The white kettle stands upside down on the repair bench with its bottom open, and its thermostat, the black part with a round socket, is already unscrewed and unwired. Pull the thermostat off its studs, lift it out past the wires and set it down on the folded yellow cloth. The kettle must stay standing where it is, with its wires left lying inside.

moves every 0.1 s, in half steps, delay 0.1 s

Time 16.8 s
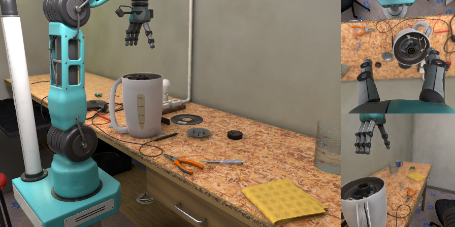C518 R479529529501600500434500575106t500436622i519562623m500562623r481562623

hold
R500502504500498500500t500503500i500496500m500496500r500496500
R500506510500496502500t500507500i500493500m500493500r500493500
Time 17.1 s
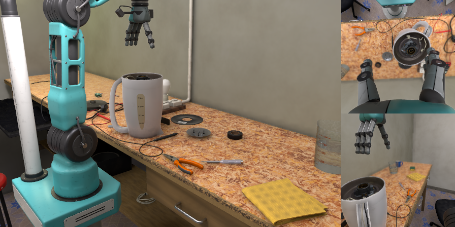C518 R479529529501600500434500575106t500437622i519561623m500561623r481561623

R499512520500492502500t500510500i500490500m500490500r500490500
R497520530500488500500t500511499i500490499m500490499r500490499
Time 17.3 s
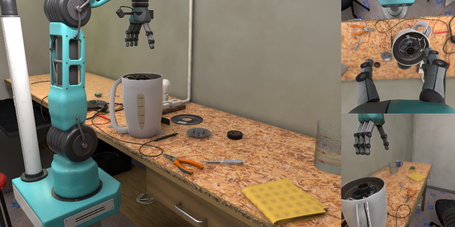C518 R479530530500600500433500574101t500441622i519557624m500557624r481557624

R498532540500482500500t500509499i500490499m500490499r500490499
R498544548500478500500t500508500i500496500m500496500r500496500
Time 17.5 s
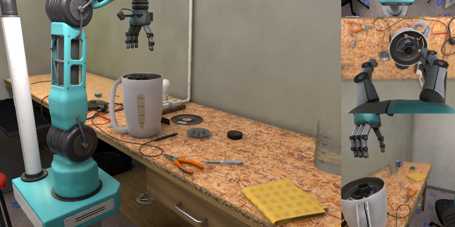C518 R479532534500600500429500570088t500447622i519550623m500550623r481550623

R496552548500478500500t500505500i500496500m500496500r500496500
R496556542500478500500t500502502i500496501m500496501r500496501
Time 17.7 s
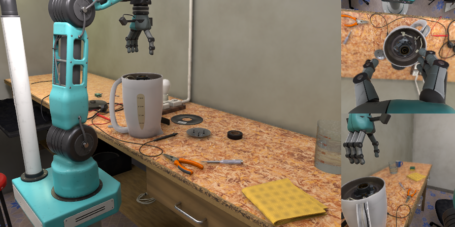C518 R478539540500600500422500563081t500452622i519547623m500547623r481547623

R499556532500478500500t500521500i500485500m500485500r500485500
R499552522500480500500t500498499i500499500m500499500r500499500
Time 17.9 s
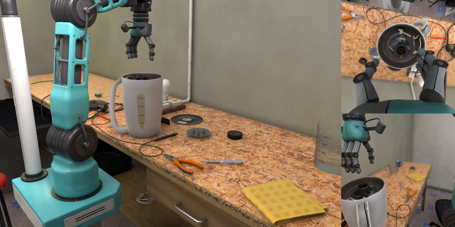C518 R478545544500600500417500556073t500454623i519542624m500542624r481542624

R501544512500486500500t500499499
R500536506500490500500
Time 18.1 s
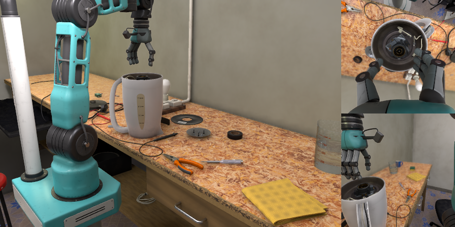C518 R478548545500600500415500552067t500458623i519540624m500540624r481540624

R500526504
R500518502
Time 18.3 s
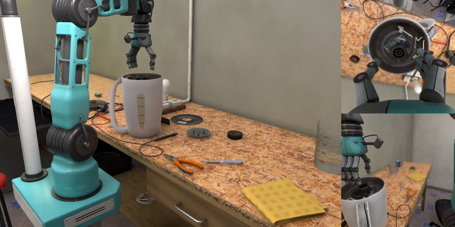C518 R478553546500600499413500549076t500454622i519544623m500544623r481544623

R500510500t500500499
hold
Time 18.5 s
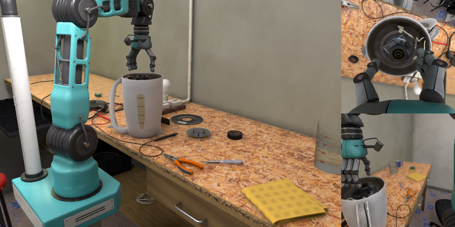C518 R478554546500600500413500549076t500454622i519544623m500544623r481544623

hold
R500500500t500501500
R500510500t500504500i500497500m500497500r500497500
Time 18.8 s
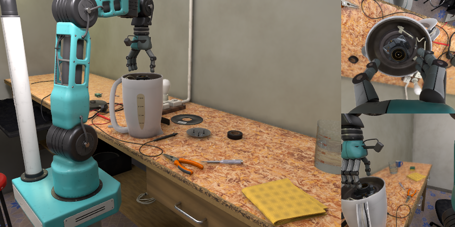C518 R478554546500600500413500549076t500454622i519544623m500544623r481544623

R500520502t500505500i500495500m500495500r500495500
R500526502
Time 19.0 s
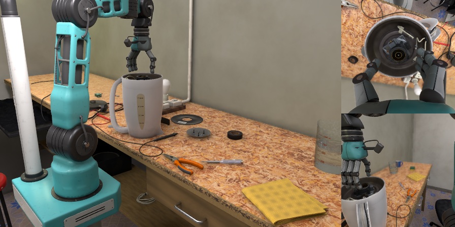C518 R478555546500600500413500549073t500456622i519543623m500543623r481543623

R500528502t500503500i500495500m500495500r500495500
R500526500t500502500i500495500m500495500r500495500
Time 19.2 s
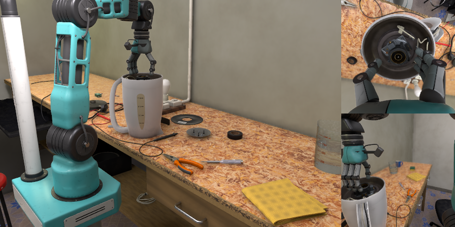C518 R478558546499600500413500549068t500458622i519540623m500540623r481540623

R500522500t500502500i500495500m500495500r500495500
R500514500t500503500i500495500m500495500r500495500
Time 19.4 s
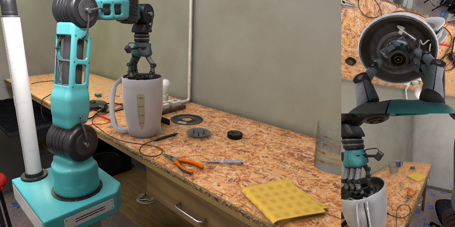C518 R478561546499600500413500549064t500459622i519537623m500537623r481537623

R500508500t500504500i500495500m500495500r500495500
R500504500t500504500i500495500m500495500r500495500
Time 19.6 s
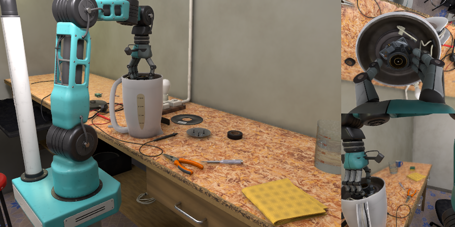C518 R478562546499600500413500549060t500460622i519535623m500535623r481535623

Rt500504500i500495500m500495500r500495500
Rt500505500i500495500m500495500r500495500
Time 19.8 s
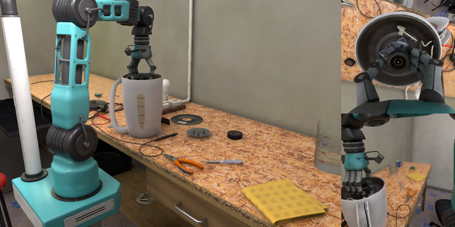C518 R478562546499600500413500549055t500462622i519532623m500532623r481532623

Rt500505500i500495500m500495500r500495500
R500500500500498498500t500505500i500495500m500495500r500495500
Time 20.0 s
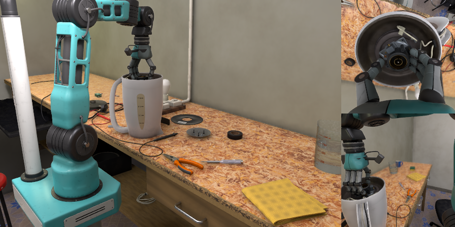C518 R478562546499600500413500549049t500465622i519529623m500529623r481529623

Rt500505500i500495500m500499500r500495500
R500500500500500500500t500505500i500495500r500495500
